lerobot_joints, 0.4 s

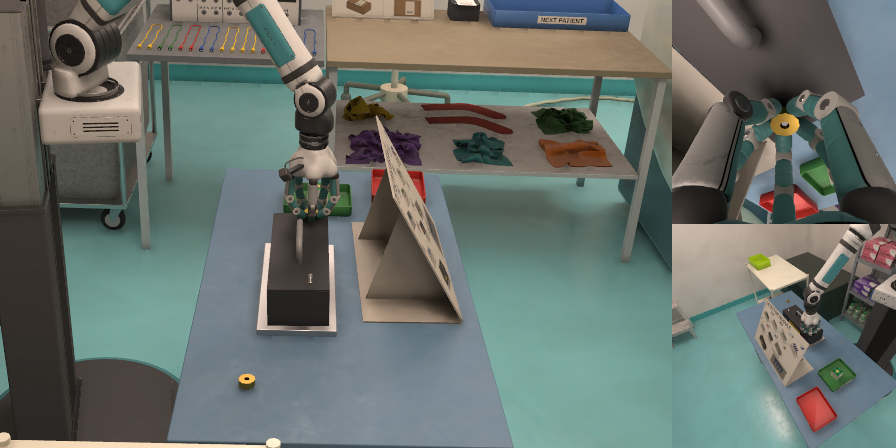R joints 29 36 108 0 36 -111, 509 -245 933, 0 0 -100, 14 99 0, 21, tips 0 -18 147, 18 -6 146, 11 16 146, -11 15 146, -17 -5 146. Torso joints 760. Base. Camera 204 -1991 1802, 18 87 -45, 98 -18 4
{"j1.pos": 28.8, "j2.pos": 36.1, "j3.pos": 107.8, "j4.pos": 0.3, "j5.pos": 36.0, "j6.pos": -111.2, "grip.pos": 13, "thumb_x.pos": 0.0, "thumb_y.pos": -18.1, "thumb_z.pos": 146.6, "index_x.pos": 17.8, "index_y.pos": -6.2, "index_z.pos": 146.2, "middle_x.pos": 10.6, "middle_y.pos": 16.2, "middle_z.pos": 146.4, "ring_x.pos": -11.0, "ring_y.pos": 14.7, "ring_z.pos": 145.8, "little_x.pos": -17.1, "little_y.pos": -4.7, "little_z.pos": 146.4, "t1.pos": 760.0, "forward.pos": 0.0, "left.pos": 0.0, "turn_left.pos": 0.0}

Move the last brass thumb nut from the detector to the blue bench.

{"j1.pos": 28.8, "j2.pos": 35.9, "j3.pos": 108.0, "j4.pos": 0.2, "j5.pos": 36.1, "j6.pos": -158.6, "grip.pos": 4, "thumb_x.pos": 0.0, "thumb_y.pos": 3.5, "thumb_z.pos": 133.3, "index_x.pos": -9.7, "index_y.pos": 2.6, "index_z.pos": 127.3, "middle_x.pos": -4.1, "middle_y.pos": -10.2, "middle_z.pos": 126.4, "ring_x.pos": 5.7, "ring_y.pos": -7.7, "ring_z.pos": 127.7, "little_x.pos": 11.0, "little_y.pos": 2.3, "little_z.pos": 126.4, "t1.pos": 760.1, "forward.pos": -0.1, "left.pos": 0.0, "turn_left.pos": 0.0}
